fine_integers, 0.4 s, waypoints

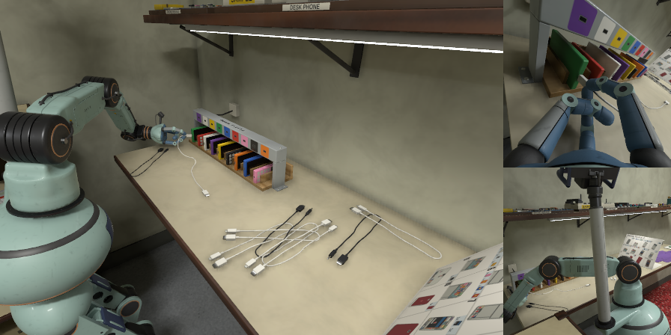R 506 373 52, 78 -63 -7, -63 -77 -10, 10, tips 0 29 102, 10 1 142, -1 1 140. Base. Camera 2 -806 536, 54 70 -46, 80 -60 1
50563,37269,5163,19010,-7802,18264,1035,0,2862,10216,993,93,14225,-61,71,14014,0,0,0

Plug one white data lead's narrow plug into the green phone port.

51841,36952,4499,19161,-7732,18143,1696,0,2870,10208,-737,-422,13424,1134,-601,13093,23,2,-11
